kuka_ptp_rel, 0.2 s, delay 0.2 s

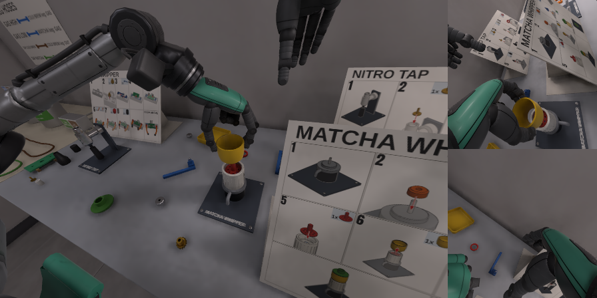R joints 122 11 -64 87 -111 109 -112, 513 45 1131, 0 0 -100, 100 0 0, 96, tips 15 -12 123, 21 106 124, 4 106 125, -13 107 122, -28 104 102. L joints 116 69 -76 126 108 -70 1, 425 128 1007, 0 -1 -100, -51 86 -1, 51, tips 15 -11 124, 24 -78 125, 7 -77 125, -10 -42 56, -22 -41 51. Torso joints 154. Base. Head 22 27. Camera 193 35 1202, 69 33 -64, 36 -93 -9

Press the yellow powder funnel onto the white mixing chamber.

L: PTP_REL {A1 -0.74, A2 0.18, A3 -0.39, A4 0.49, A5 -1.05, A6 0.79, A7 -0.04}
L: GRIP(36.7)
